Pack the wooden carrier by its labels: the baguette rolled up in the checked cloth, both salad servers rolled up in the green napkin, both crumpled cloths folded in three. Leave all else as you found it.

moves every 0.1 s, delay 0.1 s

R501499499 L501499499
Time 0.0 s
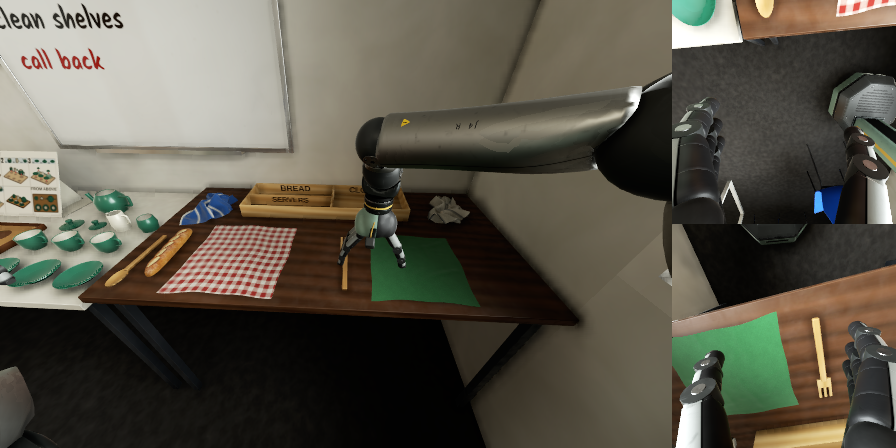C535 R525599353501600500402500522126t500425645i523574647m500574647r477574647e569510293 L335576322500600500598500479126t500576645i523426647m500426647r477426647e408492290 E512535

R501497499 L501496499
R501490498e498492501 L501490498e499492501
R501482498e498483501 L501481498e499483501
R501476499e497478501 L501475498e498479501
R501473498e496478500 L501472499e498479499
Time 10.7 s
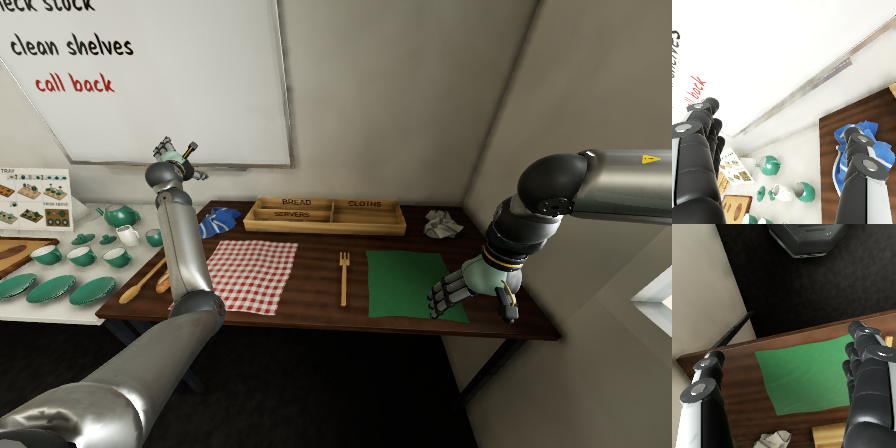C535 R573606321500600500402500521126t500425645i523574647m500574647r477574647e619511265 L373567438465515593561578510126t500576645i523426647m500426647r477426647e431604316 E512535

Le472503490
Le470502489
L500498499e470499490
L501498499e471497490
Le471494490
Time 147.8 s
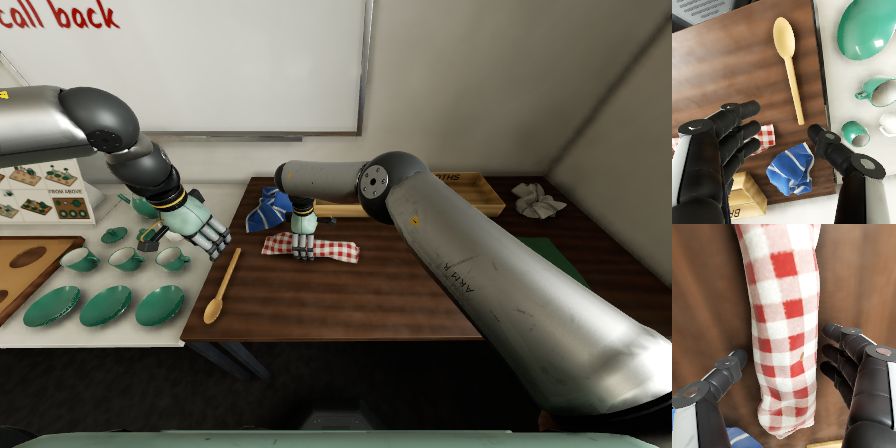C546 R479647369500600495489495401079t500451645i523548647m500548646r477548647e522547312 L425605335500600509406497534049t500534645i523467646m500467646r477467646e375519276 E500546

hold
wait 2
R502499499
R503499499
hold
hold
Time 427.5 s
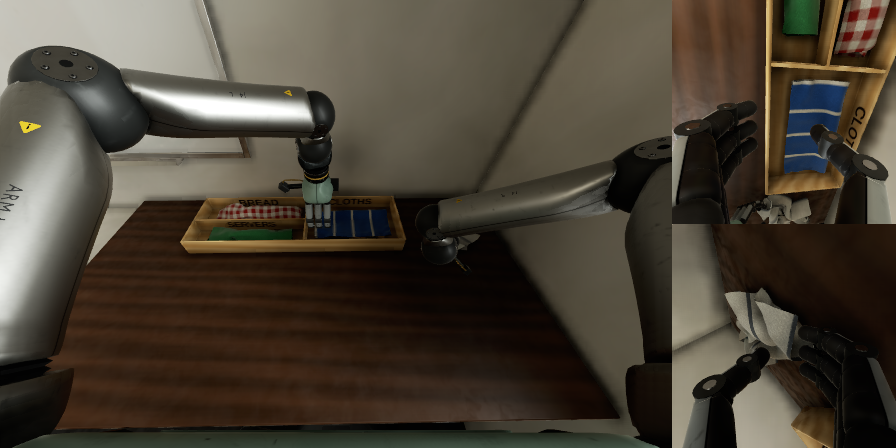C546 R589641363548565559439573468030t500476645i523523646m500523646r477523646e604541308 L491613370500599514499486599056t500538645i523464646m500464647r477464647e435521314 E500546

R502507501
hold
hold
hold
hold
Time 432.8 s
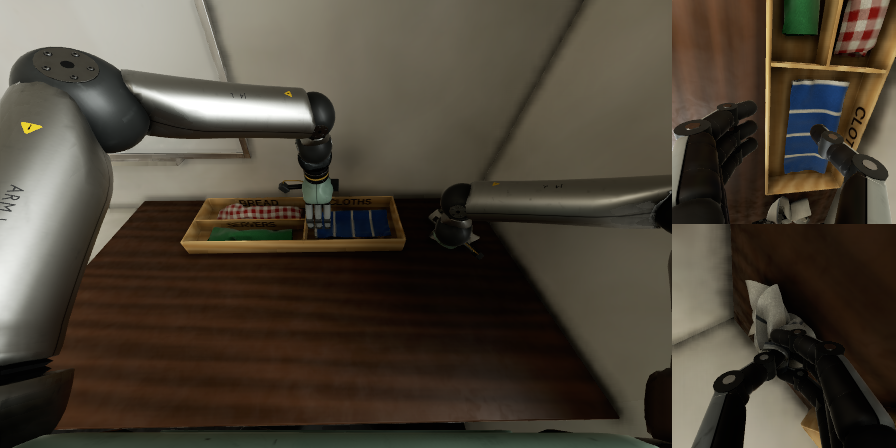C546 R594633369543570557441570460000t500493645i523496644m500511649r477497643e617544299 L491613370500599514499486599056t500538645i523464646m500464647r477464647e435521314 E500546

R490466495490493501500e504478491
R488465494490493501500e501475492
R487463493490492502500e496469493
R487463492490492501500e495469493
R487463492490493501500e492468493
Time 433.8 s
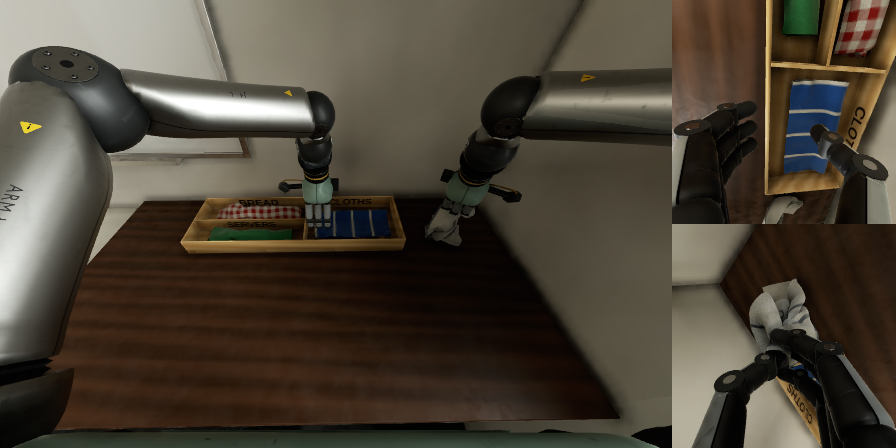C546 R581595362525588541457548423000t500494645i523495644m500512649r477497643e616513288 L491613370500599514499486599056t500538645i523464646m500464647r477464647e435521314 E500546

R484465490496491501500e493478488
R482463489496490501500e490475487
R480463488495490501500e489477487
R480462488495490501500e490481489
R480464488496490501500e491485492
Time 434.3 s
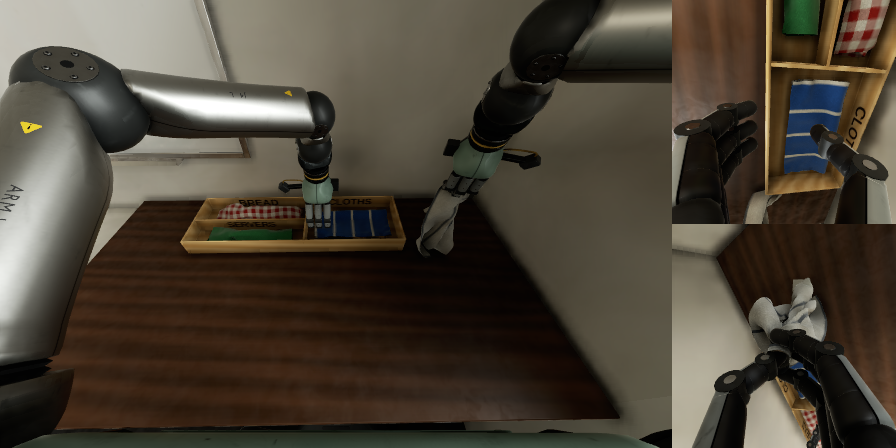C546 R572576357515592537471540413000t500494645i523495643m500512649r477497643e612500279 L491613370500599514499486599056t500538645i523464646m500464647r477464647e435521315 E500546

R479464487496490502500e488481490
R478462486496490502500e483477487
R477461486496490501500e482479488
R475461485496490501500e482482492
R475462485495490501500e482484494
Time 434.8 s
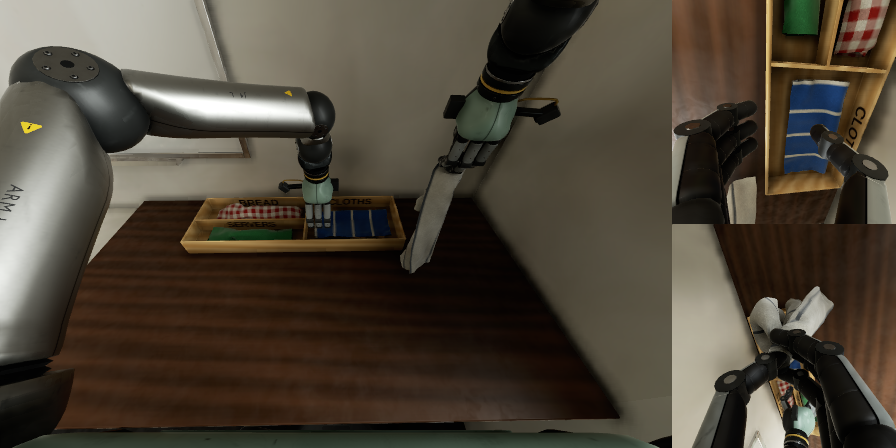C546 R559554349505595532489532406000t500495645i523495643m500512650r477497643e604488271 L491613370500599514499486599056t500538645i523464646m500464647r477464647e435521315 E500546

R475462485495490501500e477481491
R476464486496490501500e474479486
R484476490498494501500e482486490
R494490495499498501500
hold
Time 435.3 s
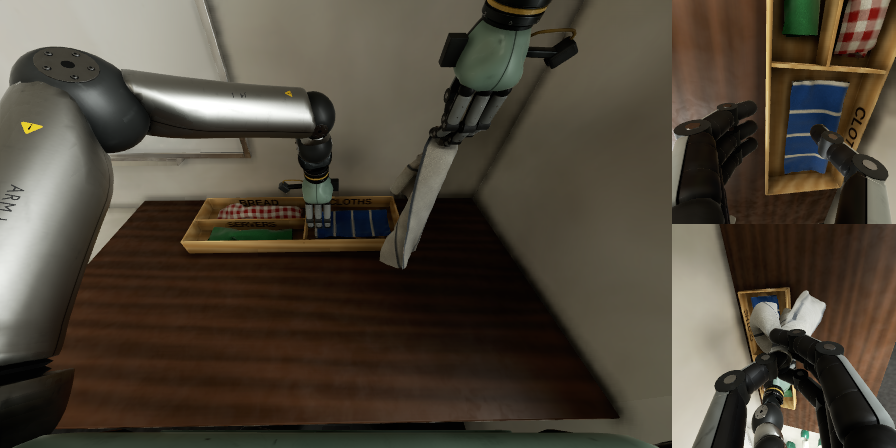C546 R550540344500596527501527404000t500495645i523495643m500512650r477497643e596480266 L491613370500599514499486599056t500538645i523464646m500464647r477464647e435521315 E500546

hold
hold
hold
R498499498
hold
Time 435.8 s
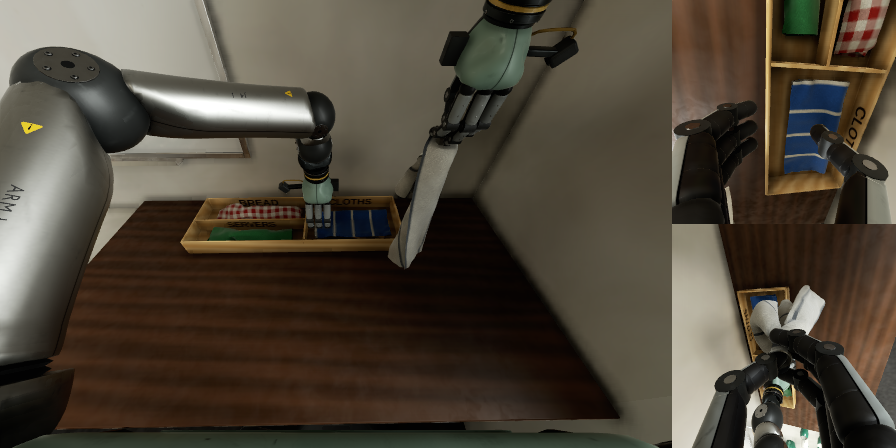C546 R550540344500597526500526403000t500495645i523495643m500512650r477497643e596480266 L491613370500599514499486599056t500538645i523464646m500464647r477464647e435521315 E500546

hold
hold
hold
hold
hold
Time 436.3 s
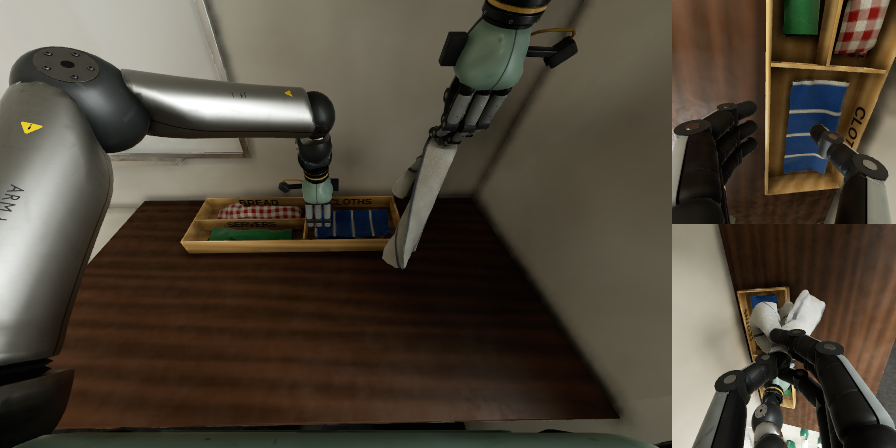C546 R550540344500597526501526403000t500495645i523495643m500512650r477497643e596480266 L491613370500599514499486599056t500538645i523464646m500464647r477464647e435521315 E500546

hold
hold
hold
hold
hold
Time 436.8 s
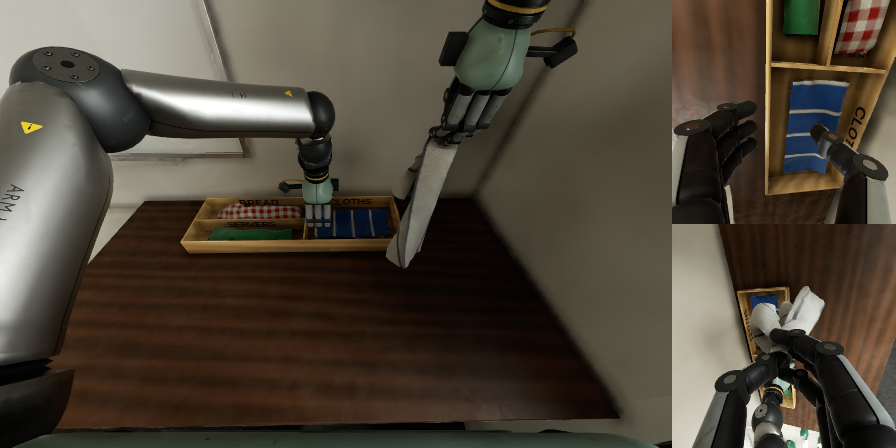C546 R550540344500597526500526403000t500495645i523495643m500512650r477497643e596480266 L491613370500599514499486599056t500538645i523464646m500464647r477464647e435521315 E500546

hold
hold
hold
hold
hold
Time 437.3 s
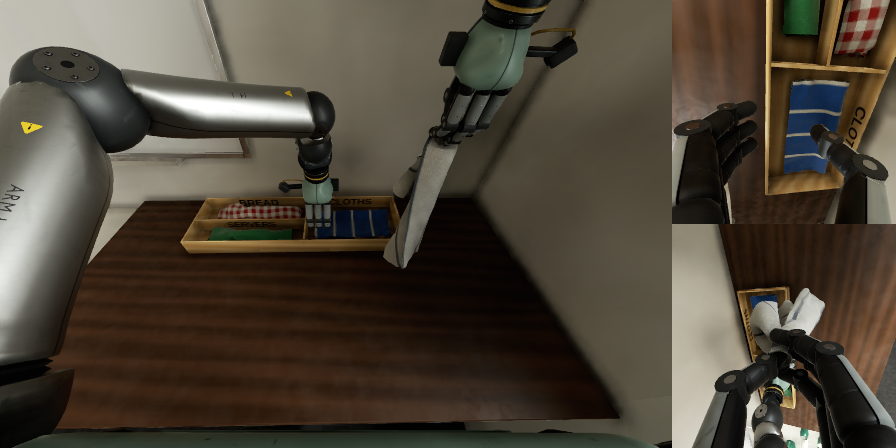C546 R550540344500597526500526403000t500495645i523495643m500512650r477497643e596480266 L491613370500599514499486599056t500538645i523464646m500464647r477464647e435521315 E500546

hold
hold
hold
hold
hold
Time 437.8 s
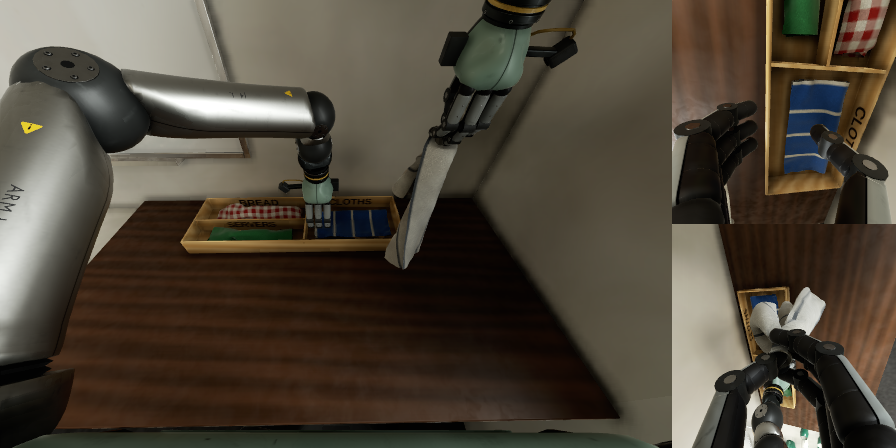C546 R550540344500597526500526403000t500495645i523495643m500512650r477497643e596480266 L491613370500599514499486599056t500538645i523464646m500464647r477464647e435521315 E500546

hold
hold
hold
hold
hold
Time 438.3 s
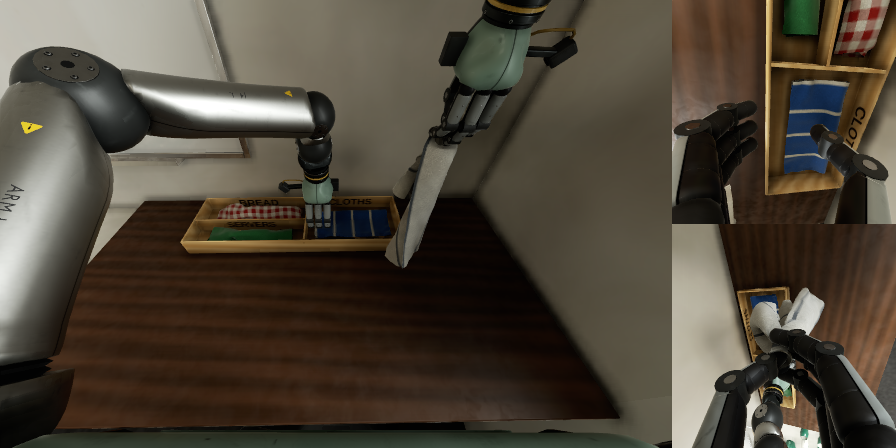C546 R550540344500597526500526403000t500495645i523495643m500512650r477497643e596480266 L491613370500599514499486599056t500538645i523464646m500464647r477464647e435521315 E500546

hold
hold
hold
hold
hold
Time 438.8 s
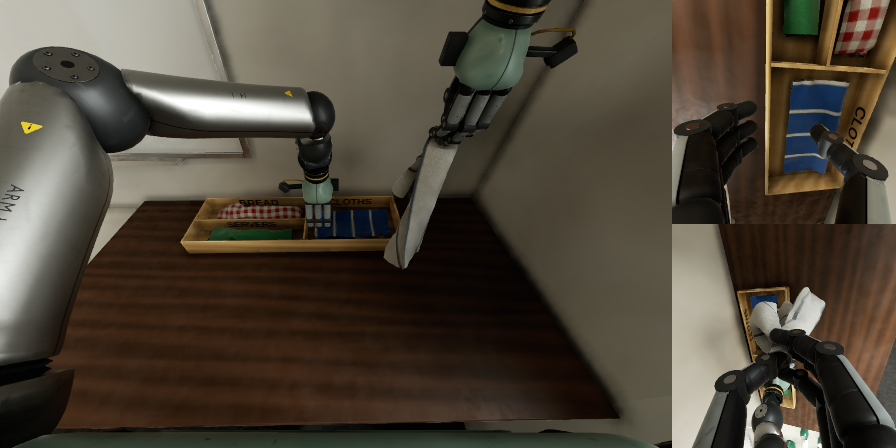C546 R550540344500597526500526403000t500495645i523495643m500512650r477497643e596480266 L491613370500599514499486599056t500538645i523464646m500464647r477464647e435521315 E500546

hold
hold
B494505500
B484515501
B473525501
B464532502
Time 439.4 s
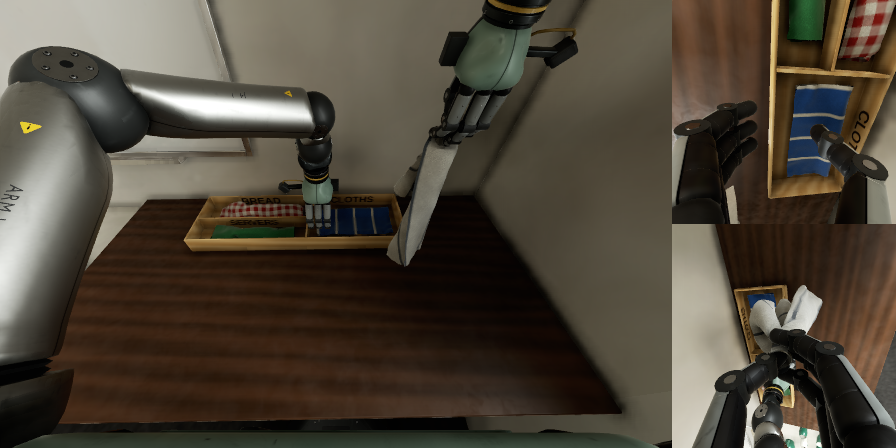C546 R549541343499597525500525403000t500495645i523495643m500512650r477497643e595480265 L490614369499599514499486599056t500538645i523464646m500464647r477464647e434521314 E500546

B458538503
B456539503
B459537502
B466531502
B474524501
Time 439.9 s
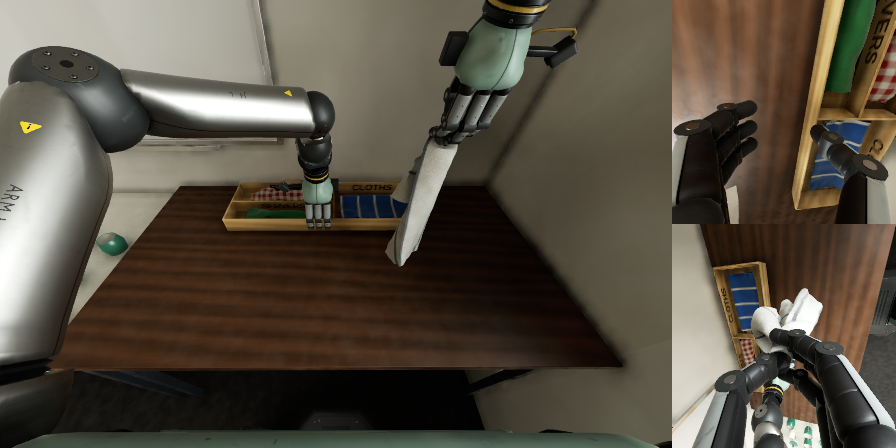C546 R550540344500596526501526404000t500495645i523495643m500512650r477497643e598480269 L491613371500599515499485599056t500538645i523464646m500464647r477464647e438521318 E500546

B484514501
hold
hold
hold
hold
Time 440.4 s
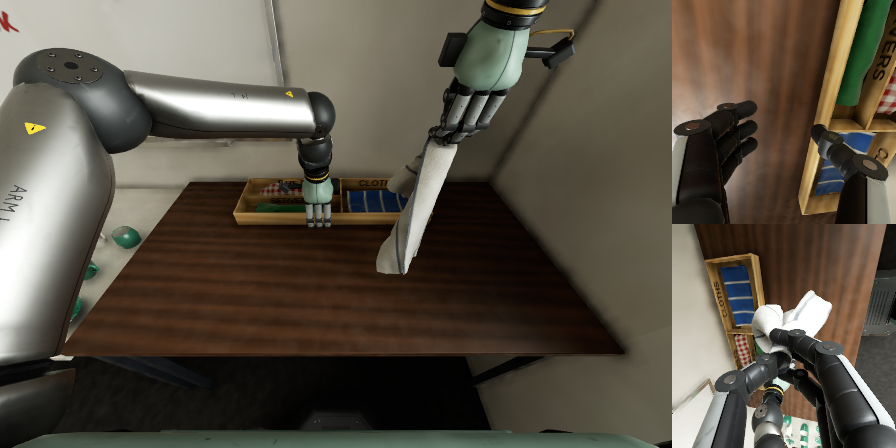C546 R550541345500597526500526403000t500495645i523495643m500512650r477497643e595480266 L491613371500599514499486599056t500538645i523464646m500464647r477464647e435521315 E500546

hold
hold
hold
hold
hold
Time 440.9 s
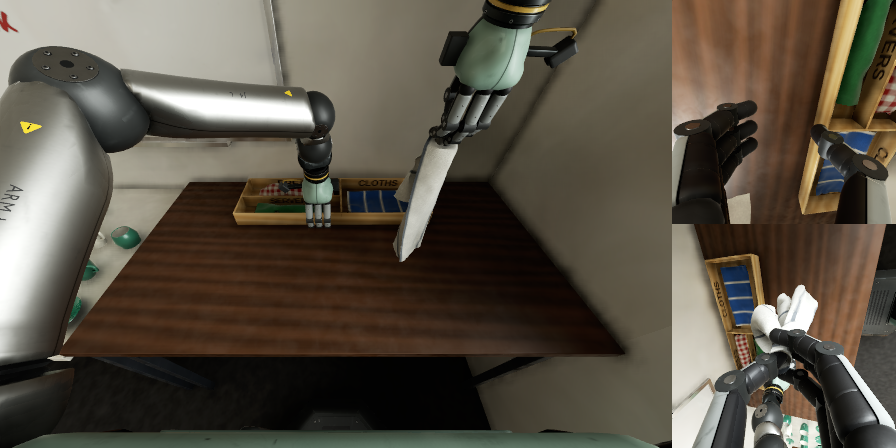C546 R550540344500597526500526403000t500495645i523495643m500512650r477497643e596480266 L491613370500599514499486599056t500538645i523464646m500464647r477464647e435521315 E500546

hold
hold
hold
hold
hold
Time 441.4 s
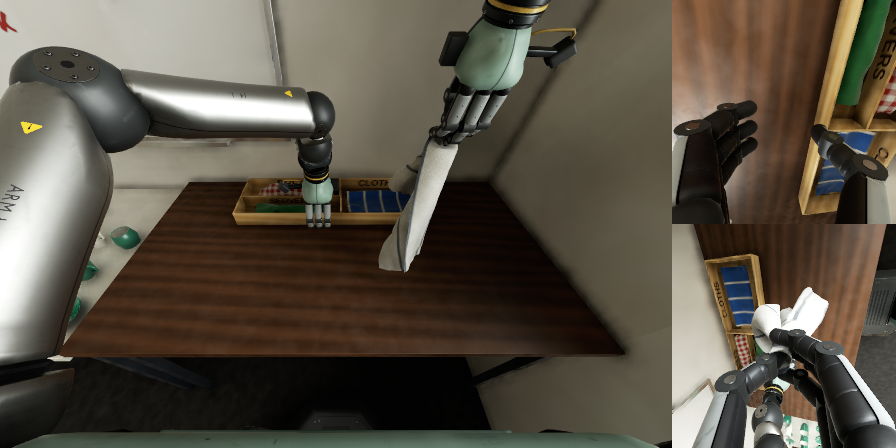C546 R550540344500597526500526403000t500495645i523495643m500512650r477497643e596480266 L491613370500599514499486599056t500538645i523464646m500464647r477464647e435521315 E500546

hold
hold
R495499500 L496494497499500494500t500501500i500499500m500499500r500499500
R490499501 L493489495499501489500t500502500i500498500m500498500r500498500
R486499501 L491487495499501486500
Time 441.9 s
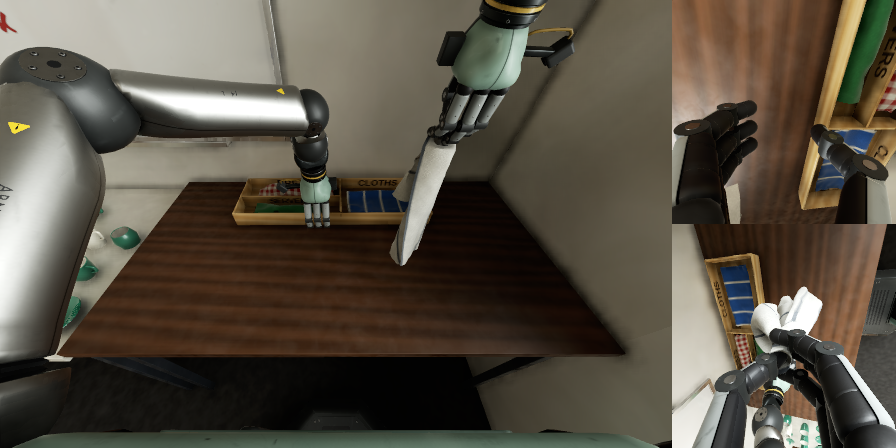C546 R548540344500597526500526403000t500495645i523495643m500512650r477497643e594480266 L490612370505599513498487599057t500538645i523464646m500463647r477463647e431521314 E500546

R486499501 L491488495499501486500
R488500501 L491488495498501486500
R489500502 L493488494498502486500
R489500502 L493488494498502486500
R489499501 L493488495498501487500
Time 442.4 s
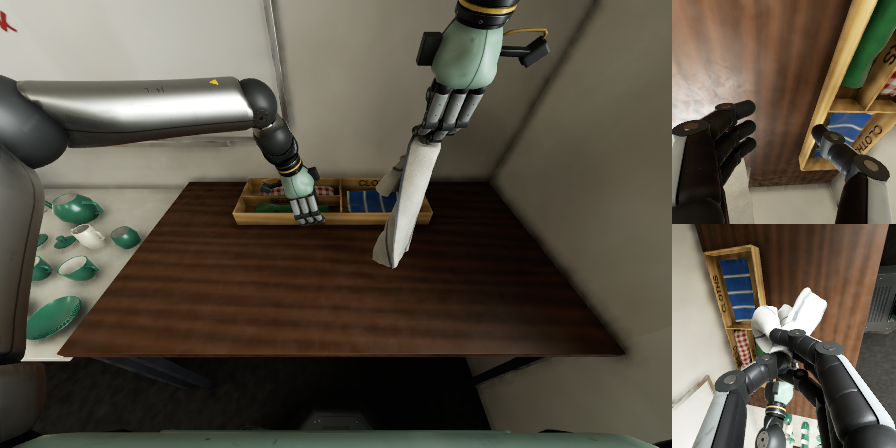C546 R542541346500597526501526403000t500495645i523495643m500512650r477497643e591479269 L487605367530595510498490599060t500539645i523462646m500462647r477462647e411524310 E500546

R489499501 L492488495498501487500
R489500501 L493489495499501486500
R489500502 L493489495499501486500
R489499502 L493488494498501486500
R489499501 L493489495498501487500
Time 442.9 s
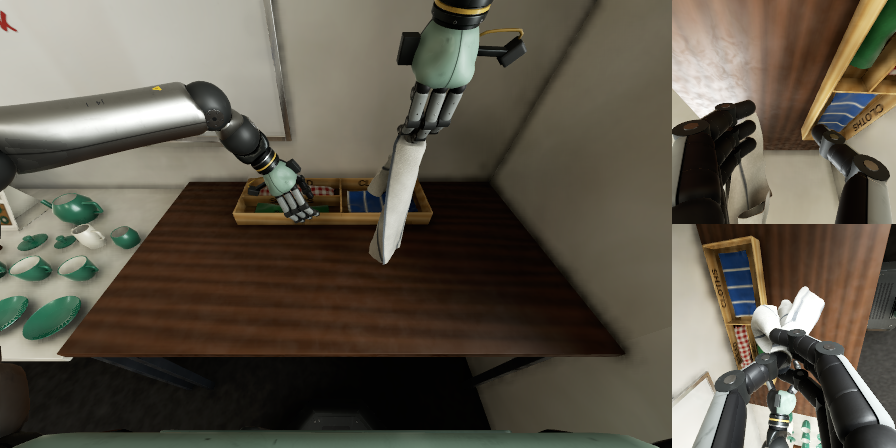C546 R536541348500597526500526403000t500495645i523495643m500512650r477497643e586479272 L483599365553584507498493600060t500540645i523462646m500462647r477462647e395530303 E500546

R490500501 L494489495498501486500
R490500502500501500500 L494489495498502486500
R490500502 L494488495499502486500
R489499502 L493489495499501486500
R489499502 L494489494498501486500
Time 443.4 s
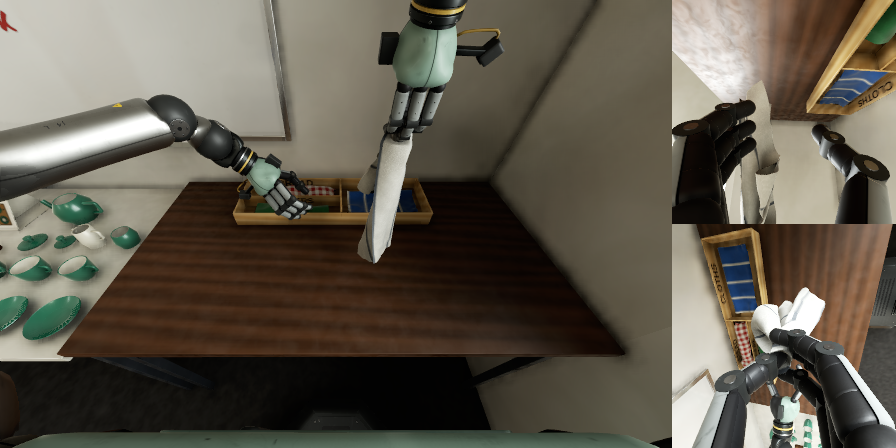C546 R530541349500597526500526403000t500495645i523495643m500512650r477497643e580478275 L480593363575566502499497600060t500540645i523462646m500462647r477462647e382540295 E500546

R490499501 L495489494498501487500
R491500501 L495490495498501488500
R495500500 L497493496499501492500
hold
hold
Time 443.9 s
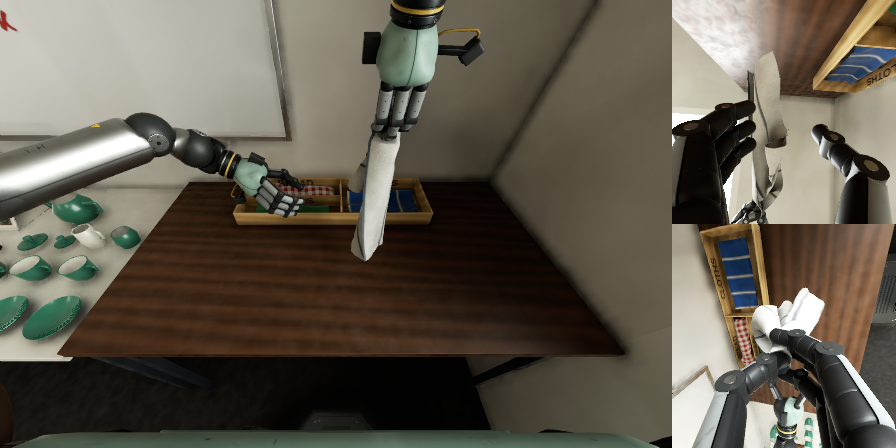C546 R526541350500597526500526403000t500495645i523495643m500512650r477497643e577478276 L478589361585553500500500600060t500540645i523462646m500462647r477462647e378545291 E500546

hold
hold
hold
R502499499
hold
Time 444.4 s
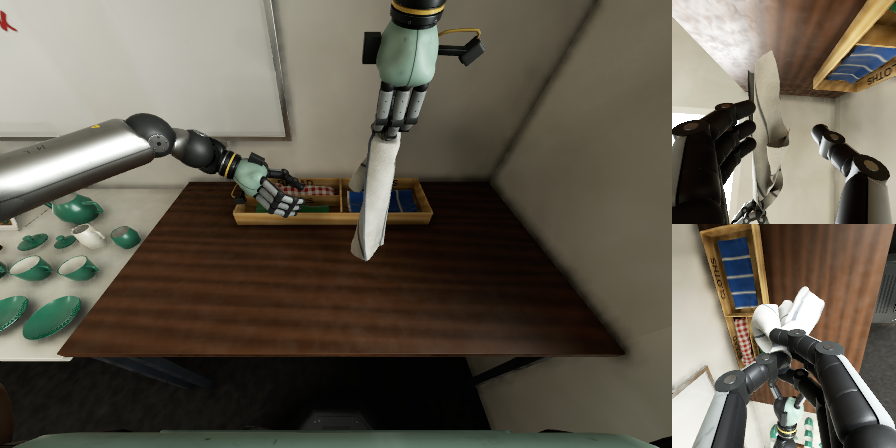C546 R526541350500597526500526403000t500495645i523495643m500512650r477497643e577478276 L478589361585553499501500600060t500540645i523462646m500462647r477462647e377545291 E500546

hold
R502500498
hold
hold
hold
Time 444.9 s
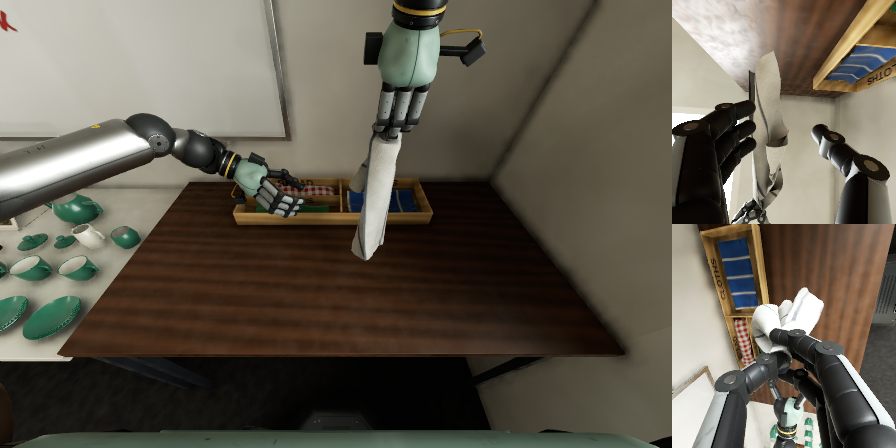C546 R526541350500597526500526403000t500495645i523495643m500512650r477497643e578479276 L478589361585553499501500600060t500540645i523462646m500462647r477462647e377545291 E500546

hold
hold
hold
hold
hold
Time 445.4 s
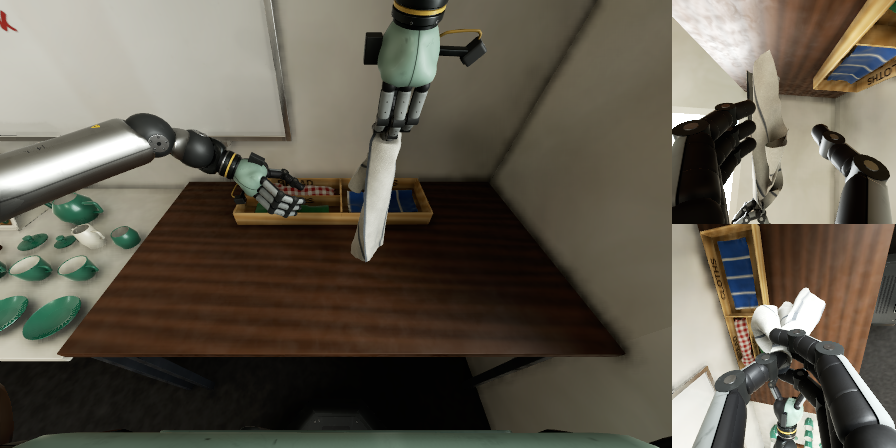C546 R526541350500597526500526403000t500495645i523495643m500512650r477497643e578479276 L478589361585553499501500600060t500540645i523462646m500462647r477462647e377545291 E500546

hold
hold
hold
hold
hold
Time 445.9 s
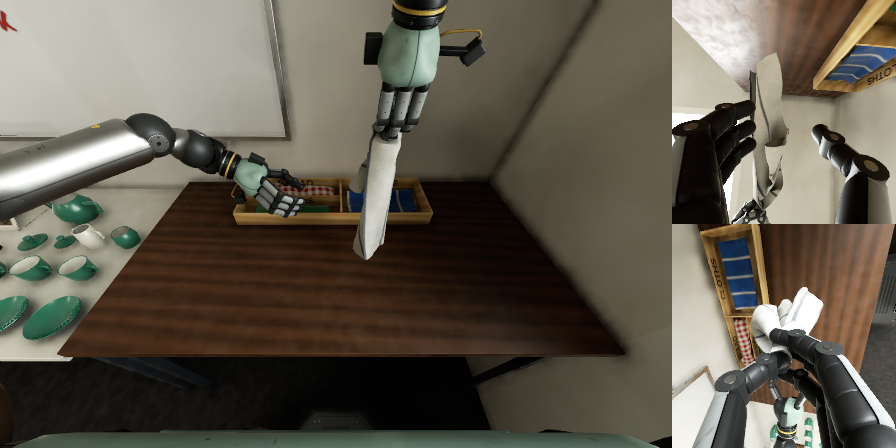C546 R526541350500597526500526403000t500495645i523495643m500512650r477497643e578479276 L478589361585553499501500600060t500540645i523462646m500462647r477462647e377545291 E500546

hold
hold
hold
hold
hold
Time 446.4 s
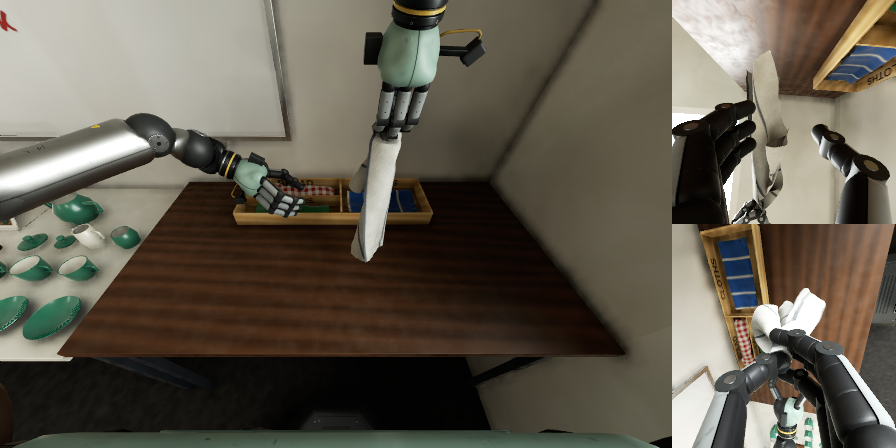C546 R526541350500597526500526403000t500495645i523495643m500512650r477497643e578479276 L478589361585553499501500600060t500540645i523462646m500462647r477462647e377545291 E500546

hold
hold
hold
hold
hold
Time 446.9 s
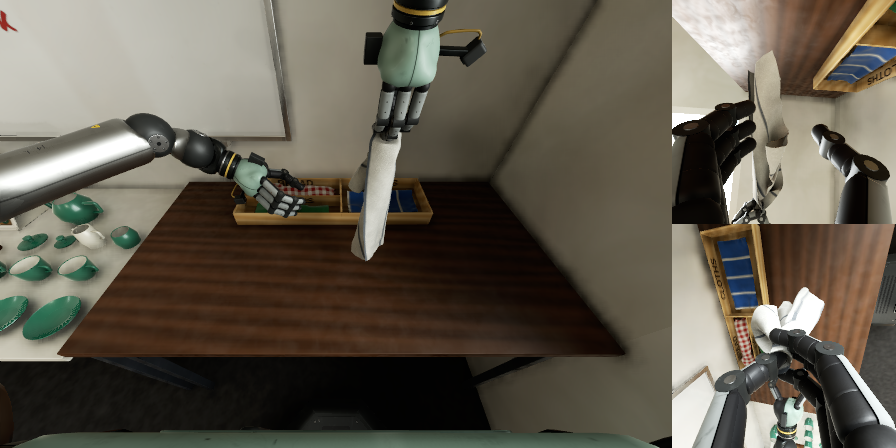C546 R526541350500597526500526403000t500495645i523495643m500512650r477497643e578479276 L478589361585553499501500600060t500540645i523462646m500462647r477462647e377545291 E500546

hold
hold
hold
hold
L514489497500500499500e503495504
L526479496500500498500
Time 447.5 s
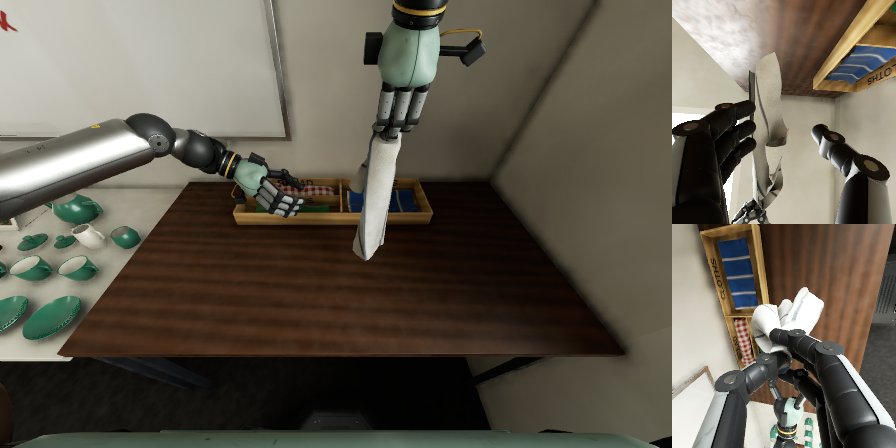C546 R526541350500597526500526403000t500495645i523495643m500512650r477497643e578479276 L478588361585553500500500600060t500540645i523462646m500462647r477462647e377545291 E500546

L531476495500500498500
L530478495500500497500
L528481496
L525485497500500498500
L524489497501500497500
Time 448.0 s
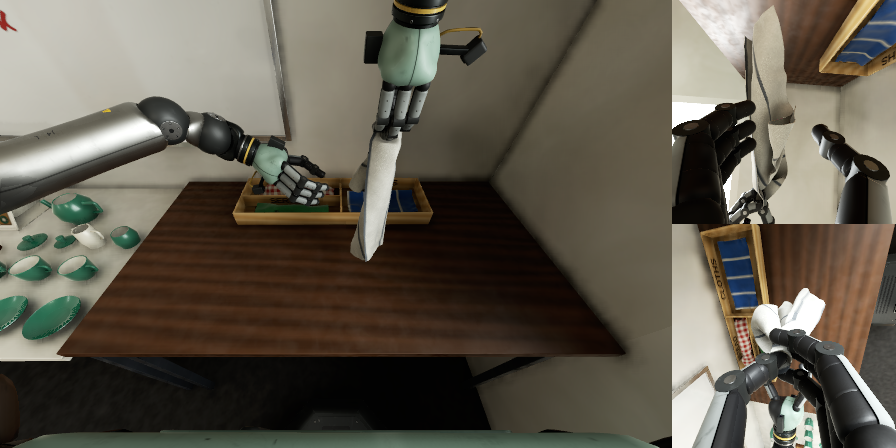C546 R526541350500597526500526403000t500495645i523495643m500512650r477497643e577478276 L495576359587549499501500600060t500540645i523462646m500462647r477462647e383542296 E500546

L522493497501500497500
L521497497
L520499498
L519499498
L518500499
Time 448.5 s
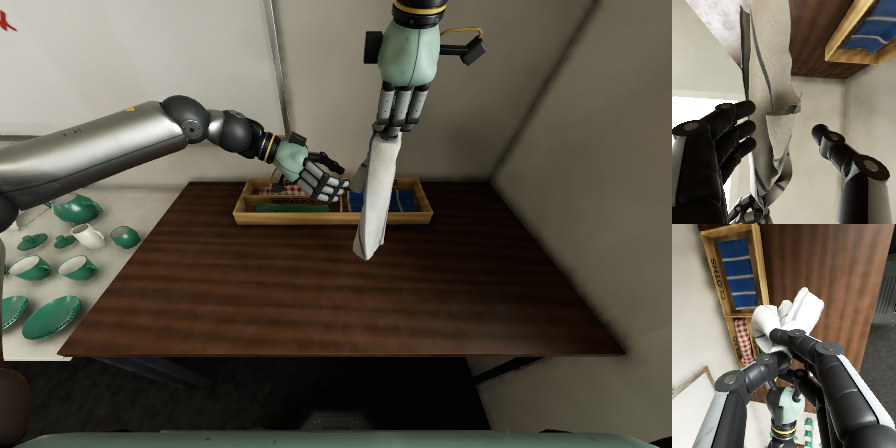C546 R526541350500597526500526403000t500495644i523495643m500512650r477497643e577478276 L505575358588547499501500600060t500540645i523462646m500462647r477462647e386543300 E500546

L517502498
L514503498
L509502498
L503500499
hold
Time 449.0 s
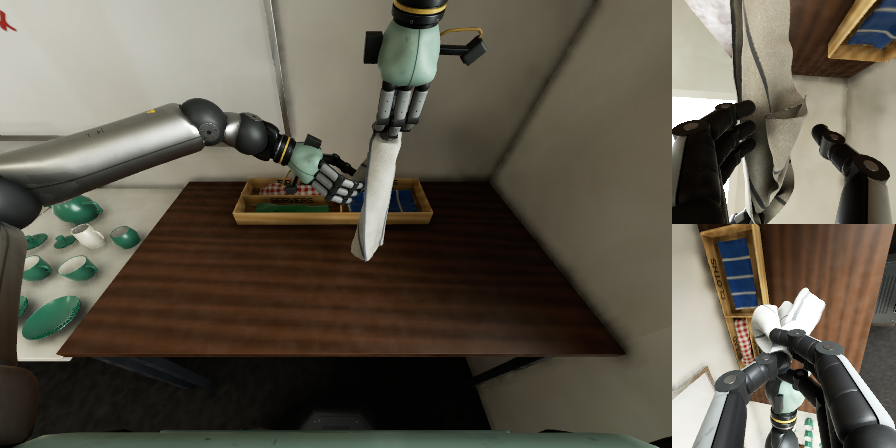C546 R526541350500597526500526403000t500495644i523495643m500512650r477497643e577478276 L511576358588547499501500600060t500540645i523462646m500462647r477462647e390544303 E500546

hold
hold
hold
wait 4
L503500499t500497500i500503500m500503500r500503500
L506501499t500495500i500502500m500502500r500502500
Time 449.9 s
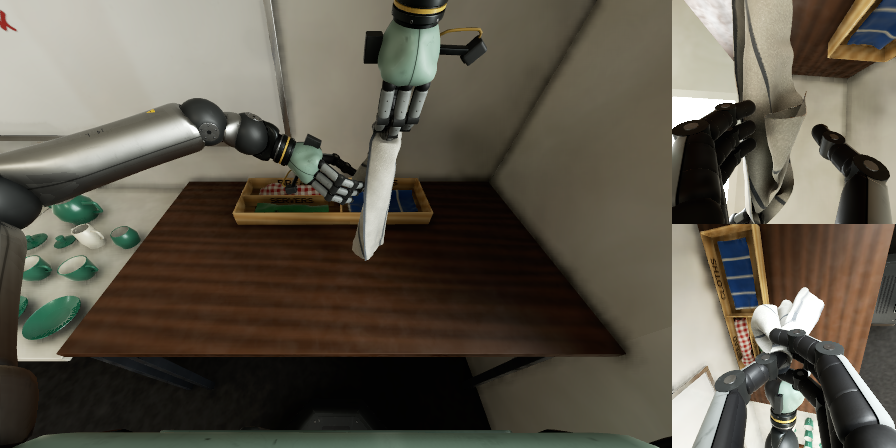C546 R526541350500597526500526403000t500495644i523495643m500512650r477497643e577478276 L511576358588547500501500600060t500540645i523462646m500462647r477462647e391544303 E500546

L506501499t500499500i500501500r500501500
L504501499t500498500i500501500m500501500r500501500
L502500499i500501500m500501500r500501500
hold
Lt500498500i500501500m500502500r500502500
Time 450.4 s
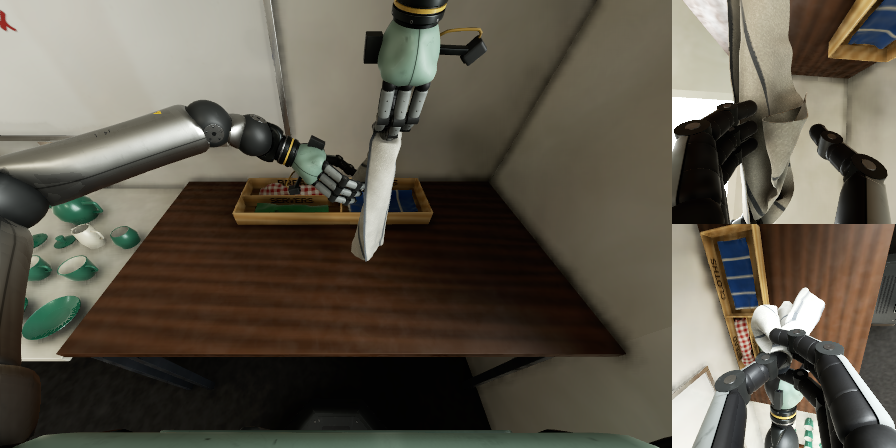C546 R526541350500597526500526403000t500495644i523495643m500512650r477497643e577478276 L513577358588547500501500600055t500537645i523464646m500464647r477464647e392545304 E500546

Lt500499500m500501500r500501500
L501499499t500494499i500503500m500503500r500503500
Lt500499500i500501500m500502500r500501500
Lt500497500i500504500m500504500r500504500
Lt500498500i500501500m500502500r500501500
Lt500493499i500504500m500504499r500504499
Lt500498500i500502500m500502500r500503500
Lt500498500m500502500r500502500
Lt500493499i500504500m500505500r500504500
Lt500498500i500503500m500503500r500502500
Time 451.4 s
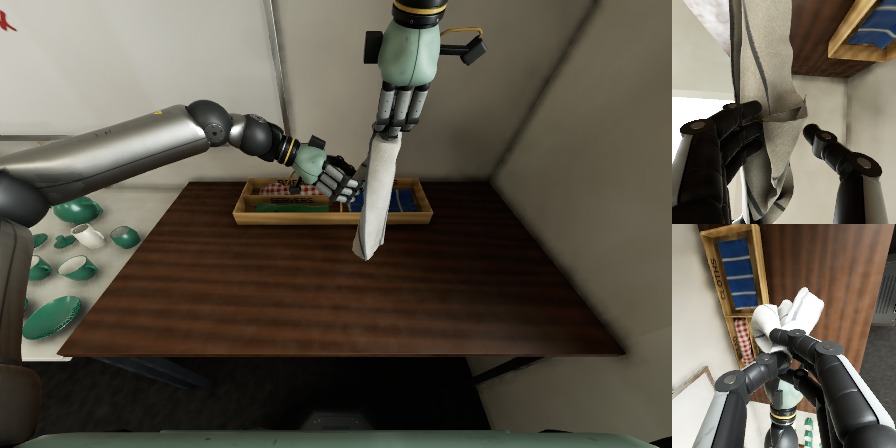C546 R526541350500597526500526403000t500495644i523495643m500512650r477497643e577478276 L513576358588547500501500600043t500530645i523469646m500470647r477470647e392544304 E500546

Lt500498500i500501500m500502500
Lt500492498i500505499m500505499r500505499
Lt500486496i500508498m500508498r500508498
Lt500485495i500509498m500509498r500509498
Lt500488497i500508499m500507499r500508499
